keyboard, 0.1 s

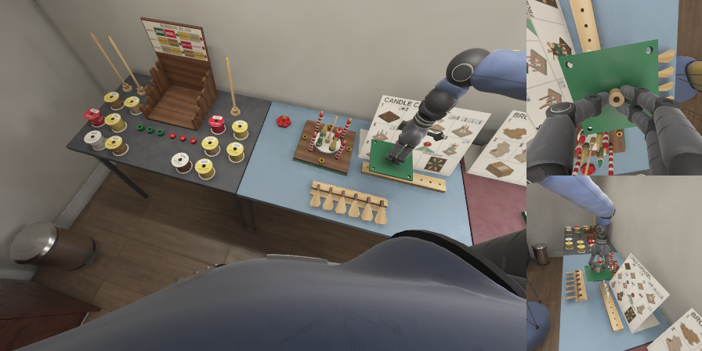R 506 722 491, -1 100 -4, -50 -4 -86, 12, tips 0 -18 176, 15 18 178, -15 14 177. Base. Camera 932, -1 88 48, 100 1 0

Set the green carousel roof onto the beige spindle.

> a16 r9 w16 x12
